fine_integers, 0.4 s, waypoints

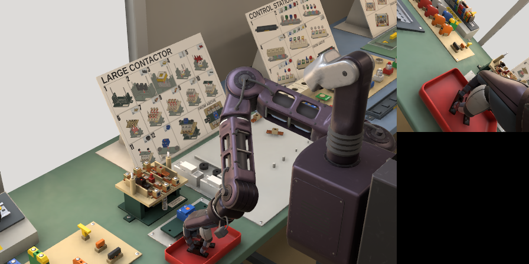R 321 118 19, 0 0 -100, 97 26 0, 7, tips 13 26 104, 13 53 106, 6 38 53, -9 36 47, -18 35 43. Base. Camera -394 896 979, 58 -63 -52, -74 -67 -1
32059,11812,1946,19130,24908,-86,681,1262,2629,10446,1263,5324,10601,567,3815,5290,-892,3576,4717,-1834,3499,4307,0,0,0

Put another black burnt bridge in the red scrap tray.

32039,11850,2018,19132,24902,-97,1900,1250,1753,10463,1262,6105,10542,567,3714,5787,-892,3476,5117,-1834,3399,4607,15,14,-2
